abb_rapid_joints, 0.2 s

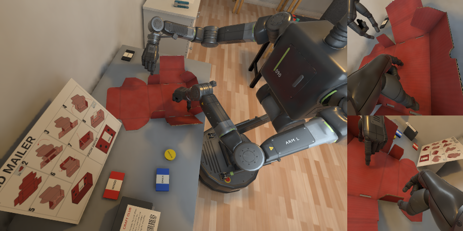R joints 51 38 -22 63 83 -87 -67, 561 -317 854, 4 10 -99, 34 94 11, 12, tips 15 28 124, 16 66 125, 6 44 74, -10 40 66, -21 39 59. L joints 59 7 -78 89 46 -59 16, 429 -143 784, 0 0 -100, -47 88 0, 72, tips 15 13 123, 15 -105 124, 7 -44 74, -10 -40 66, -22 -39 59. Torso joints 267. Base. Camera 651 392 1503, -19 -53 -83, -98 19 10
T_ROB_R: MoveAbsJ [51.2,38.4,-22.4,63.5,83.5,-87.2,-67.0], vmax, fine, tool0;
T_ROB_R: g_MoveTo 12.0;
T_ROB_R: Set_thumb [15.0,27.8,124.1];
T_ROB_R: Set_index [15.6,65.8,124.8];
T_ROB_R: Set_middle [6.4,43.7,74.3];
T_ROB_R: Set_ring [-9.9,40.1,65.9];
T_ROB_R: Set_little [-21.5,39.1,59.5];
T_ROB_L: MoveAbsJ [59.2,7.4,-77.7,88.5,45.9,-59.3,16.0], vmax, fine, tool0;
T_ROB_L: g_MoveTo 72.0;
T_ROB_L: Set_thumb [14.7,12.5,122.9];
T_ROB_L: Set_index [15.5,-105.3,123.5];
T_ROB_L: Set_middle [6.6,-43.8,74.3];
T_ROB_L: Set_ring [-9.9,-40.1,65.8];
T_ROB_L: Set_little [-21.6,-38.5,59.2];
Set_torso [267.2];
Set_base [0.0,0.0,0.0];

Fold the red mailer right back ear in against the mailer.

T_ROB_R: g_MoveTo 14.2;
T_ROB_R: Set_thumb [14.8,26.4,124.2];
T_ROB_R: Set_index [15.3,67.4,124.9];
T_ROB_R: Set_middle [6.4,43.7,74.5];
T_ROB_R: Set_ring [-9.9,40.2,66.2];
T_ROB_R: Set_little [-21.3,39.2,59.8];
T_ROB_L: MoveAbsJ [59.1,7.5,-77.7,88.8,45.8,-59.4,16.1], vmax, fine, tool0;
T_ROB_L: Set_thumb [14.7,12.5,123.0];
T_ROB_L: Set_index [15.1,-105.0,123.6];
T_ROB_L: Set_middle [6.6,-43.7,74.4];
T_ROB_L: Set_ring [-9.9,-40.2,65.6];
T_ROB_L: Set_little [-21.4,-38.6,59.3];
Set_base [0.0,0.1,0.0];
